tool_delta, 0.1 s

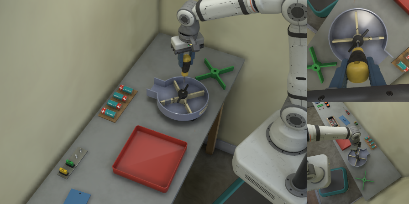R 121 1004 1083, 0 100 1, -95 1 -33, 31. Base. Camera 1268, 0 75 66, 100 0 0

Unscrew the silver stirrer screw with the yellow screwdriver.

R500500497500500502469 B500500500
